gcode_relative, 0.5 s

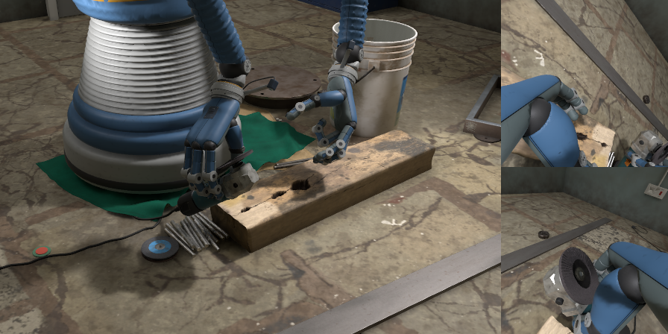R 576 -108 199, 26 4 -97, 22 -97 2, 54, tips 25 37 198, 37 115 199, 7 118 200, -22 115 194. L 555 195 244, -8 -95 -31, -72 -16 68, 116, tips 26 -3 198, 42 -146 200, 11 -146 200, -18 -64 106. Camera 1627 -858 976, -68 54 -49, 61 79 1

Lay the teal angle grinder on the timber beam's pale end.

T1 G91 G1 X-3.3 Y50.7 Z-20.7 A-0.2 B-0.1 C0.5 S39.6
T1 M100 (thumb) 1.4 -0.2 0.0
T2 G91 G1 X0.0 Y0.0 Z0.0 A0.0 B0.0 C0.0 S116.8
